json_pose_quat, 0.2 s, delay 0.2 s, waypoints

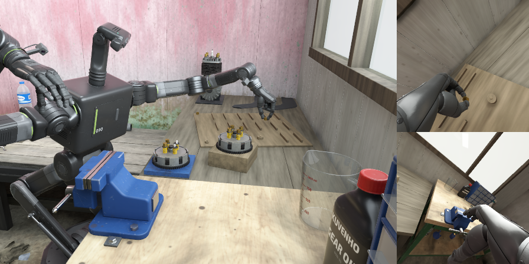R 329 -376 303, 35 0 -94, 94 1 35, 96, tips 15 -12 123, 21 106 124, 4 106 125, -13 107 122, -28 104 102. L 623 486 100, 0 1 -100, -99 -16 0, 0, tips 15 -37 124, 16 -60 125, 6 -44 65, -10 -41 57, -21 -40 52. Base. Camera 1056 -906 541, -46 82 -34, 87 50 2
{"right": {"position": [0.329, -0.376, 0.303], "rotation": [0.125, 0.694, 0.698, 0.123], "gripper": 0.096, "thumb": [0.015, -0.012, 0.123], "index": [0.021, 0.106, 0.124], "middle": [0.004, 0.106, 0.125], "ring": [-0.013, 0.107, 0.122], "little": [-0.028, 0.104, 0.102]}, "left": {"position": [0.623, 0.486, 0.100], "rotation": [0.002, -0.763, 0.646, 0.002], "gripper": 0.000, "thumb": [0.015, -0.037, 0.124], "index": [0.016, -0.060, 0.125], "middle": [0.006, -0.044, 0.065], "ring": [-0.010, -0.041, 0.057], "little": [-0.021, -0.040, 0.052]}, "base": [0.000, 0.000, 0.000]}

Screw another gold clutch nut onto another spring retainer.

{"right": {"position": [0.329, -0.377, 0.303], "rotation": [0.121, 0.697, 0.696, 0.122]}, "left": {"position": [0.586, 0.386, 0.122], "rotation": [0.000, -0.749, 0.663, -0.002], "thumb": [0.016, -0.048, 0.120], "index": [0.017, -0.050, 0.121], "middle": [0.006, -0.045, 0.063], "ring": [-0.010, -0.042, 0.056], "little": [-0.021, -0.041, 0.051]}}
